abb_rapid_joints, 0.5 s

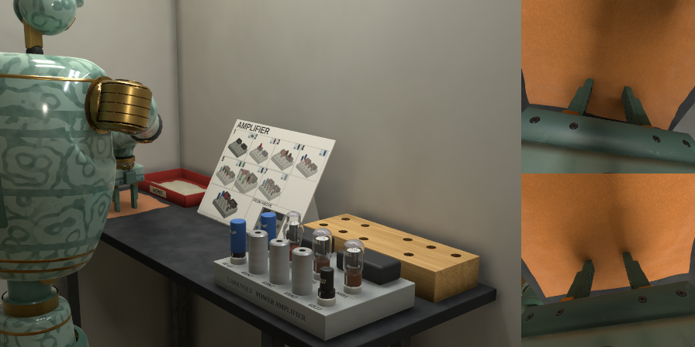R joints 80 -21 -100 31 109 -88 16, 521 105 13, 1 0 -100, 90 -43 1, 46. L joints 90 28 -112 64 117 -74 -59, 582 231 14, 1 -2 -100, -90 43 -1, 46. Torso joints 316. Base. Camera -1184 -1162 624, 88 42 -24, 43 -90 0
T_ROB_R: MoveAbsJ [80.0,-20.9,-99.9,31.5,109.0,-87.7,16.2], vmax, fine, tool0;
T_ROB_R: g_MoveTo 45.9;
T_ROB_L: MoveAbsJ [90.2,27.9,-112.0,63.9,116.6,-74.4,-58.9], vmax, fine, tool0;
T_ROB_L: g_MoveTo 45.9;
Set_torso [316.1];
Set_base [0.0,0.0,0.0];

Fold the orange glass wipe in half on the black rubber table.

T_ROB_R: MoveAbsJ [79.7,-21.0,-99.9,31.1,108.9,-87.4,15.8], vmax, fine, tool0;
T_ROB_R: g_MoveTo 38.8;
T_ROB_L: MoveAbsJ [89.9,27.8,-111.9,63.4,116.7,-74.3,-59.2], vmax, fine, tool0;
T_ROB_L: g_MoveTo 39.0;
Set_base [0.2,0.0,0.0];
